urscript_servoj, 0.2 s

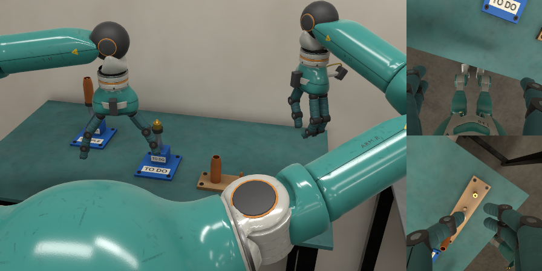R joints 132 101 -80 103 -69 106 12, 447 -393 1021, -1 0 -100, -94 -35 1, 26, tips 0 -22 145, 12 21 146, -12 21 146. L joints 133 47 -69 106 -68 98 2, 409 6 993, 0 0 -100, 0 -100 0, 126, tips 0 75 145, 12 -74 147, -12 -74 147. Torso joints 360. Base. Camera -417 -122 1502, 86 -5 -50, -5 -100 1
servoj([2.2954, 1.7714, -1.3902, 1.7920, -1.1998, 1.8471, 0.2148]) # right
rq_move(203) # right
set_thumb([0.000, -0.022, 0.145]) # right
set_index([0.012, 0.021, 0.146]) # right
set_middle([-0.012, 0.021, 0.146]) # right
servoj([2.3231, 0.8146, -1.2042, 1.8453, -1.1869, 1.7036, 0.0265]) # left
rq_move(0) # left
set_thumb([0.000, 0.075, 0.145]) # left
set_index([0.012, -0.074, 0.147]) # left
set_middle([-0.012, -0.074, 0.147]) # left
set_torso([0.360])
set_base([0.000, 0.000, 0.0000])

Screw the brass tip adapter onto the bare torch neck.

servoj([2.2459, 1.7896, -1.3812, 1.8322, -1.2107, 1.8051, -0.0500]) # right
